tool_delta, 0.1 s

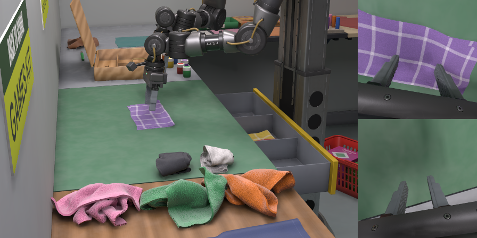R -87 555 2084, -14 99 -3, -97 -14 -17, 36. L -106 596 1787, -13 99 -4, -25 0 97, 65. Base. Camera 1437, 0 34 94, 100 1 0

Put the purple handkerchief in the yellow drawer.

R500500500 L500500515500500500500 B500500500
